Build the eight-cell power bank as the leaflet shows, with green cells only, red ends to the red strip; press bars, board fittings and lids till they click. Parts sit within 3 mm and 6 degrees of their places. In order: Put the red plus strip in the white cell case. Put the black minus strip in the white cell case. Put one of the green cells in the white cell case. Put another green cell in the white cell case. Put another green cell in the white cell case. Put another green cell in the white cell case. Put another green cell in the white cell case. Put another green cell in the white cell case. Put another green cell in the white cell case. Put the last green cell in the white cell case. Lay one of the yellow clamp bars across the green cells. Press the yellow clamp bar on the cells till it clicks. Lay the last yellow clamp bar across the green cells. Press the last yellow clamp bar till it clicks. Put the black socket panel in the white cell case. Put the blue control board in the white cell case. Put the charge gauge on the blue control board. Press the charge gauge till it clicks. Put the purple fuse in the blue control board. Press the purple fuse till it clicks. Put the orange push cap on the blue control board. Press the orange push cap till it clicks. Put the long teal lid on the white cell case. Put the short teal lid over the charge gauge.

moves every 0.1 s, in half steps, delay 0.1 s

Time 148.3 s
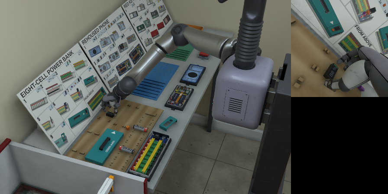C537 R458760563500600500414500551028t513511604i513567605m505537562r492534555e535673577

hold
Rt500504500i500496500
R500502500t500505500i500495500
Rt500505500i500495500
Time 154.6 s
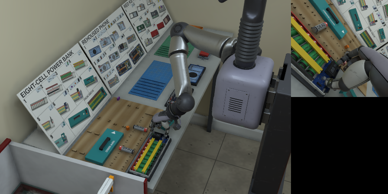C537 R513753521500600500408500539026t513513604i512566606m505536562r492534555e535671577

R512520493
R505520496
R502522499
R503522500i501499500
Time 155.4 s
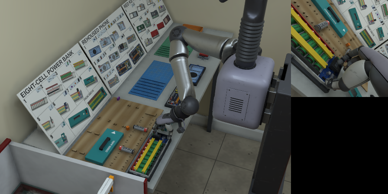C537 R515754520498600501408498540026t513513604i512567605m505536562r492534555e533674575

R502486499
hold
R499490498
Ri499500500
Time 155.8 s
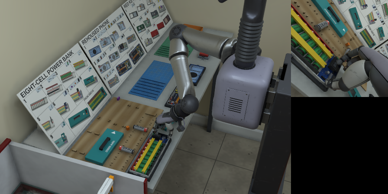C537 R515753520500600500408499540026t513513604i513565606m505536562r492534555e534672576

hold
hold
R494494509
R486488521t500504500i500495499
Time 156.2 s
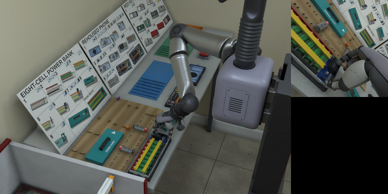C537 R515752520500600500408500540026t513513604i512565606m505536562r492534555e534672576

R468486547500502500500t500512500i501487500
R450490570e553466553
R436494594500504500500t500510500i500495500
R425498607500504500500t500503500i500497499
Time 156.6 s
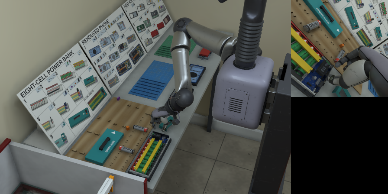C537 R510750527500600500409500541010t513523604i513555606m505536562r492534555e538667580

R421498615500506500500t500499500i500497499
R420500619t500502499i501493499m500500499
R418500620500506500500t500502500i500499500m500501500e549482531
R418500620t500504499i500498499
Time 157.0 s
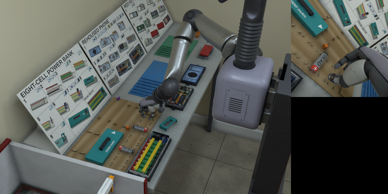C537 R498750545501600500410500543006t513525604i513550605m505536562r492534555e548662588

R418500620500506500500t500501501i499503501m500500501
R418500620
R416500621500504503500
R418500620500504503500e496502498
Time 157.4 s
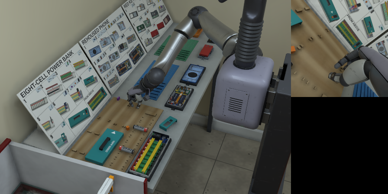C537 R485750564501600500411501545006t513526605i513553606m505536562r492534555e553660591

R418502620501506502500e484510492
R421506615501506502500
R429516602
R442526582
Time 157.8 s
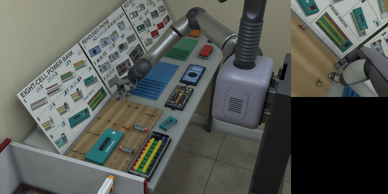C537 R472750583501600500412501548006t513526605i513553606m505536563r492534555e551661590

R461536555501502502500
R479538531
R491530512
hold
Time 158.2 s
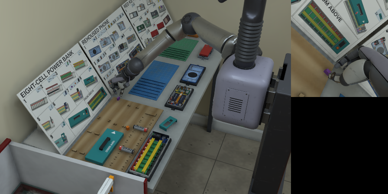C537 R466755592500600500413500549006t513526605i513553606m505536563r492534555e546665587

hold
hold
hold
R500512500
R500520500
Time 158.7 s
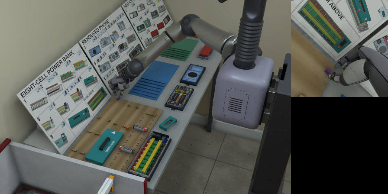C537 R466757592500600500413500549006t513526605i513553606m505536563r492534555e545667587

R500526500
R499524498
hold
R502510499
